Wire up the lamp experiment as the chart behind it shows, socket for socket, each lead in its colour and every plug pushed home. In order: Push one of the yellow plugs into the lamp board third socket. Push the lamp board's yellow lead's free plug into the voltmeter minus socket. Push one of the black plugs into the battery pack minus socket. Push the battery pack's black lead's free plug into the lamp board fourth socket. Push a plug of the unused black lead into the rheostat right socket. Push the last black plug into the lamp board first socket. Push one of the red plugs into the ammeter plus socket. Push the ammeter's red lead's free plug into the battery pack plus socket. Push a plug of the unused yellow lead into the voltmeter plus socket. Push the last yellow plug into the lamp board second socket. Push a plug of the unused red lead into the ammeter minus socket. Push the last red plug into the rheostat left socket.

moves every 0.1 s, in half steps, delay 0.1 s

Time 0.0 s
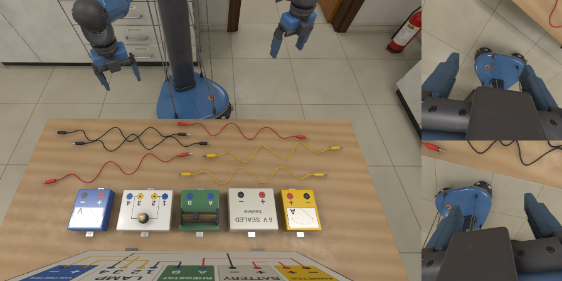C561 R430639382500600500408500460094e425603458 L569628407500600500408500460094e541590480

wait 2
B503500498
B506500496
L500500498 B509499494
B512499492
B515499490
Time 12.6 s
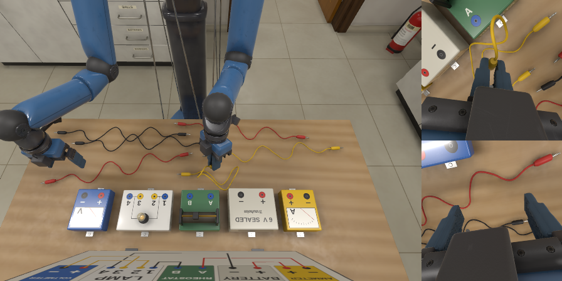C561 R386668320500600500400500501094e413632391 L503666317495595470438520576011e528636407

L371498479480480535500
L373502474479480537500
L376506468480480539500
L378512465480478539500
L386516462480480535500
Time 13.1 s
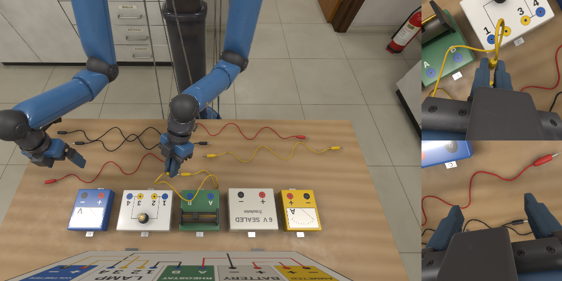C561 R386668320500600500400500501094e413632391 L469667310474583451420510560011e524636406

L409522465486488523500
L435526469494494511500
L457526475498498505500
L474524481
L486518487
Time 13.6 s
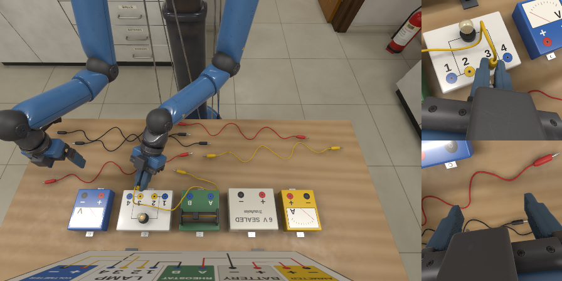C561 R386668320500600500400500501094e413632391 L447673300465572439413501550011e517633399

L492512491
L497508497
hold
hold
hold
L500504500
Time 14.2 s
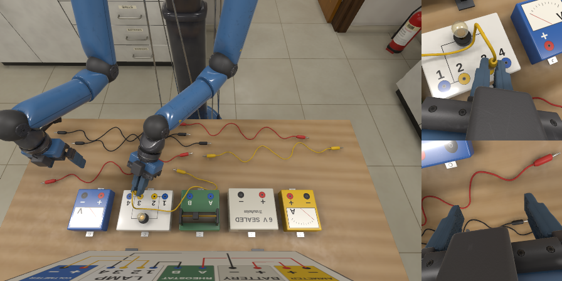C561 R386668320500600500400500501094e413632391 L444676298465571439414500550011e515633396

L500508500
L500508500
L500510500
L500510500
L500510500
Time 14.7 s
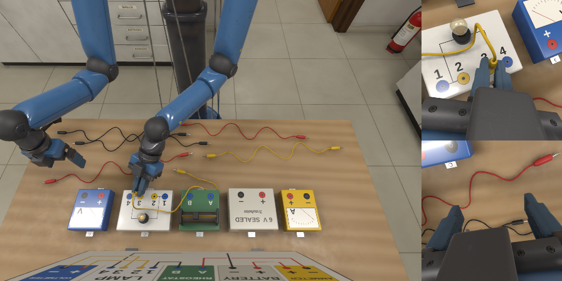C561 R386668320500600500400500501094e413632391 L444678298465571439414501550011e515633396

L501512502
L501514502
L501518502
L501518502
L501518502
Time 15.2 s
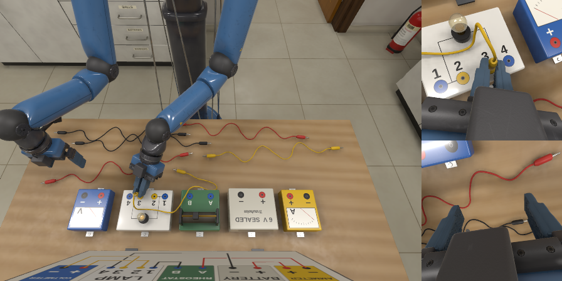C561 R386667320500600500400500501094e413632391 L444680298465571438413501550011e515633396

L501522502
L502526504
L502530504
L503534503
L503538503
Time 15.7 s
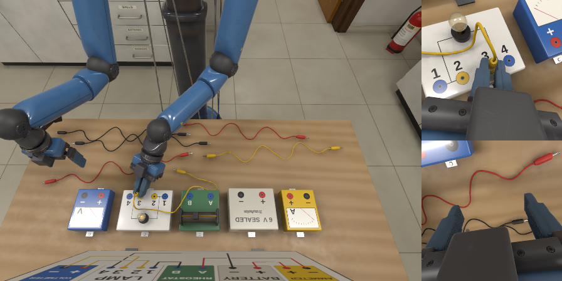C561 R387667320500600500400500501094e413632391 L444681298464569437413501550011e515633397

L502538504
L502538504
L502544504
L504548505
L498504494502500499500
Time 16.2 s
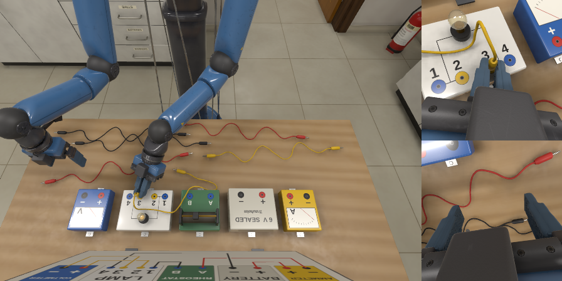C561 R387667320500600500400500501094e413632391 L444682298463567436413501550011e515633397

hold
hold
hold
hold
hold
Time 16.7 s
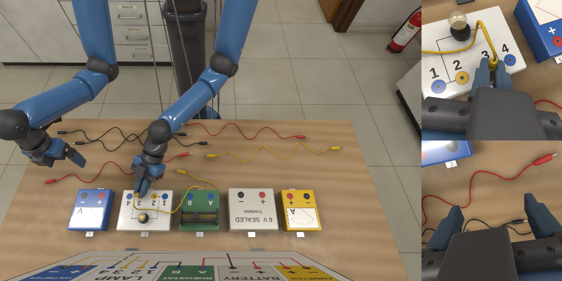C561 R386667320500600500400500501094e413632391 L444682298464568437413501550011e515633397

R523500499501484506460 L498502496500500500512
R552496500500468511460 L499502498
R580494499500458515460 L500502500
R599494497501452517500 L504500505
R610496497503452516500 L519490524
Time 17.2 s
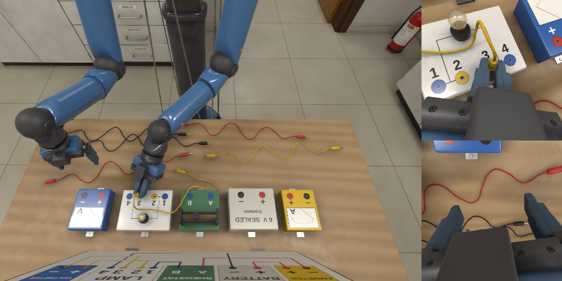C561 R400666320491600499403490476088e418633394 L445682298464568437413501550020e515633397

R613498495502454514460 L537476547
R614500497503458512460 L561464561
R615502499504458509469 L585456566
R617502498504458509500 L601454559
R618504495505460511500 L610458549
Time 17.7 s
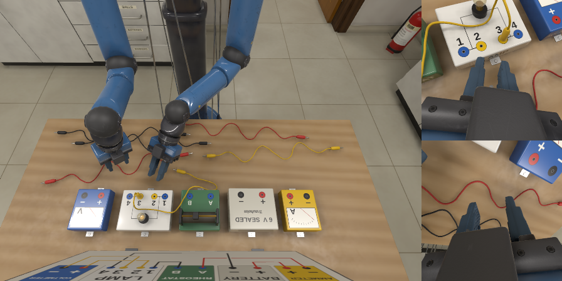C561 R431666319479598495424480438034e428634397 L460674313464569437413500550023e527636412

R616510496507460510500 L618464537
R614512497510460509500 L622470526
R612514498514460512500 L624476515
R614516497517458514500 L629484506
R608520499525458518500 L632492498
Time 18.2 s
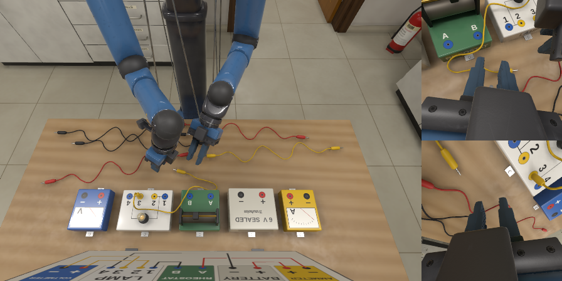C561 R464669319469595494457480412023e440631391 L493665321463568437414500550023e537635433

R600524501532462523500 L629500491
R581526500529470522500 L614510486
R559526501526480519500 L596516485
R540524502516490513500 L570520492
R529522503 L547520497
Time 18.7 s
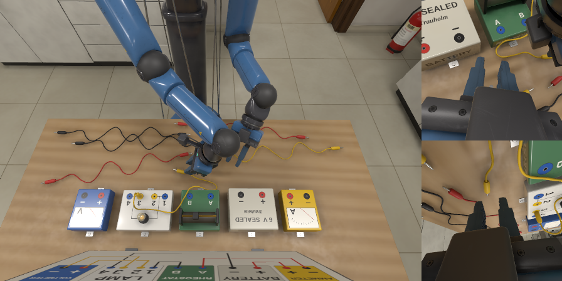C561 R487676319451587506486499401023e461617376 L524666320463568437414500550023e528635435

R514516503 L524512501
hold
hold
L500500500
R496502502 L502500499
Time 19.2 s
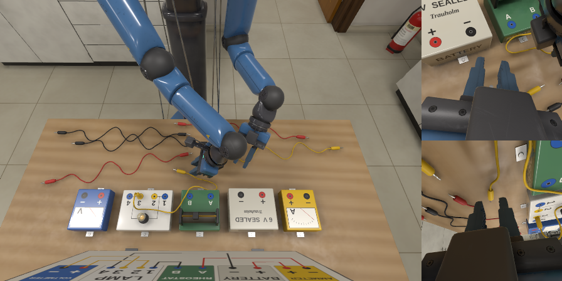C561 R489679320450587506486500401023e465613374 L528669320464568437413501550023e527635433

R476510506502510499500
R450522510502520499500
R445544513500522500500
R453562511500516500500
R469556509500508500500
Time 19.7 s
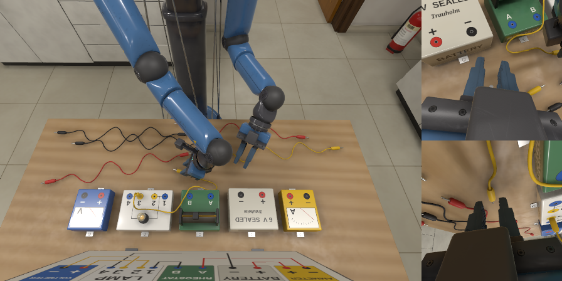C561 R480686322452587513474500404023e460616375 L528669320464568437413501550023e527635433

R485538506
R494518502
hold
R498504501
R498504501500500500477
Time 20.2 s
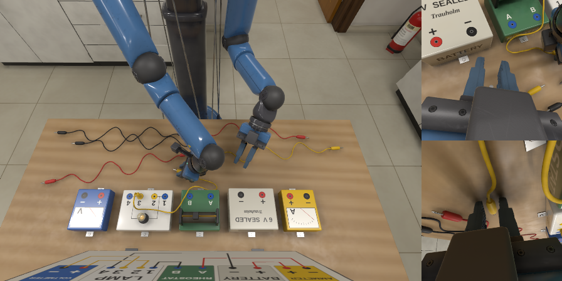C561 R476693323452587514471500404023e458617374 L529669320464568437413501550023e527635433

hold
hold
hold
hold
hold
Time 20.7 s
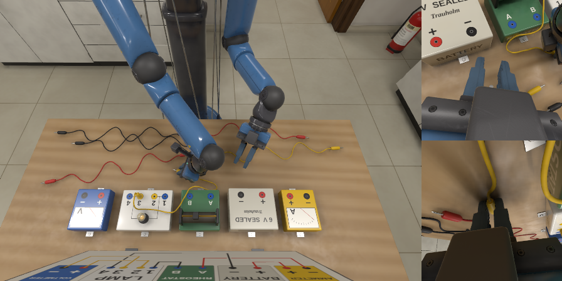C561 R476693322452587514471500404011e458617374 L529669320464568437413501550023e527635433

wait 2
R494478501499500498500 L491496508505510487500
R487452501498502494500 L481492517511518474500
R476444499488508488500 L474490522512522471500
R466448502481512482500 L470492526513522470500
R458452503477516477500 L467492529513522469500
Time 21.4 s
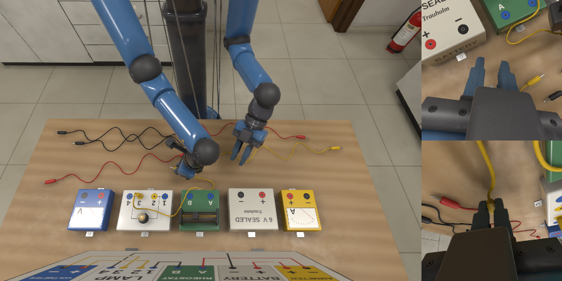C561 R474685322457590512469498405011e452623380 L525668323468577445420510560023e529636432

R444454500472520471500 L458496535515526463500
R428456498468522466500 L450498541518530460500
R413458496465524463500 L444502548519534457500
R402462494462526462500 L438506553520536455500
R394466491460526463500 L436510553521536452500
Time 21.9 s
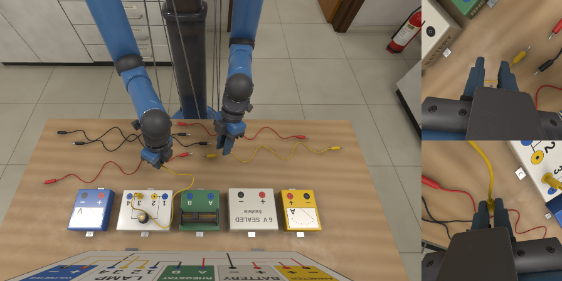C561 R457673322486599491449485415011e433634398 L513667333488593465446524581023e534636429

R392470485463526464500 L438516553521536452500
R392476481462526462500 L441524549521536452500
R392482476460526463500 L447530544521536452500
R393486469459526461500 L455534537519534457500
R396490464459526461500 L462538529512530467500
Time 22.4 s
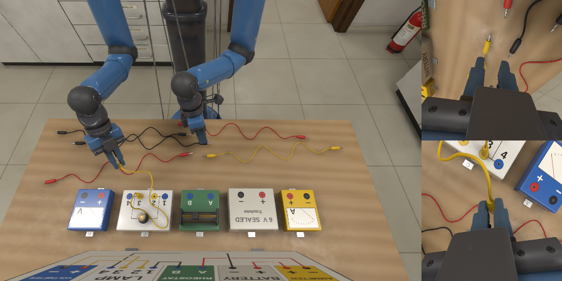C561 R427665317516588456424483438011e424637419 L496672347524595482488521597023e531637417

R404498458459528459500 L474538520508520479500
R415506454459528459500 L484534513508508488500
R429516452467524468500 L492524508507500495500
R447528453481516480500
R470532461490506491500
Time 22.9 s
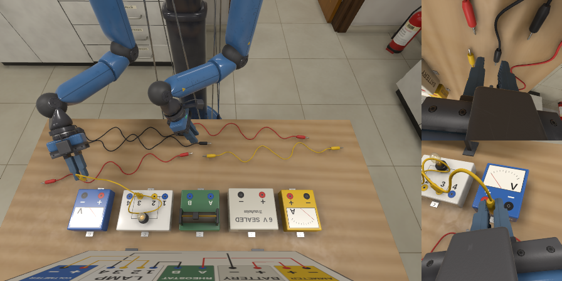C561 R402665305529557423407497463011e424637420 L489681352540591486507513599023e526636413

R490530472497502497500
R499522483
R502516488
R503510492
hold
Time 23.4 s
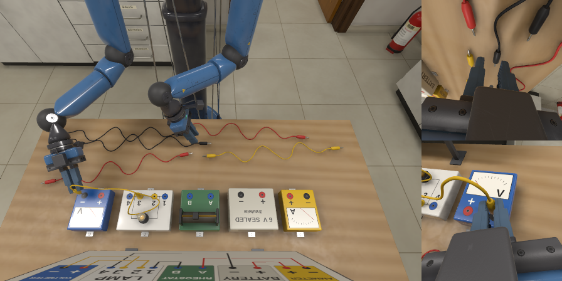C561 R398672298529552420406500466011e421637414 L489682352539591486506513599023e526636413

hold
hold
R501502502
R502506504
R502510504
R501510502
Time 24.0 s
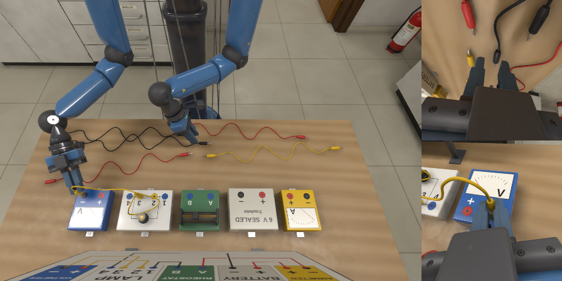C561 R398674298529553420406500466011e421637414 L489682352539591486506513599023e526636413

R500510500
R500510500
R501512502
R501512502
R501516502
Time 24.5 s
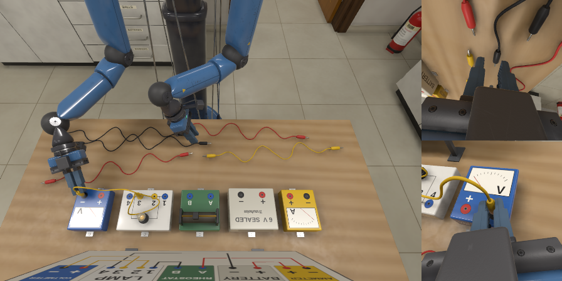C561 R398676298529552420406500466011e421637414 L489681352539591486506513599023e526636413

R501518502
R499516503
R499520503
R499524503
R499528503
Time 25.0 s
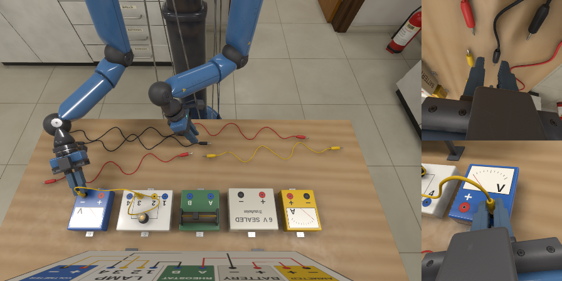C561 R398678298529551419406499466011e421636414 L490681352539591486506513599023e526636413

R499532503
R502528504
R500532504
R500538504
R500542504
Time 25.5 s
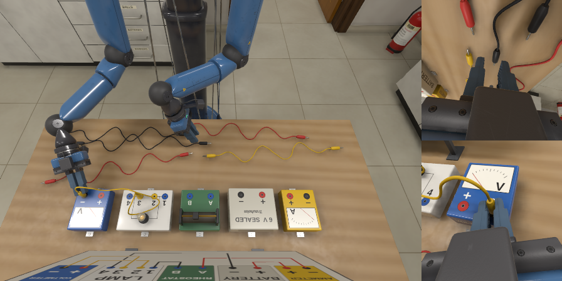C561 R398679298529549418406499466011e420636413 L490681352539591486506513599023e526636413

R498504496502500499500
hold
R498502496
hold
hold
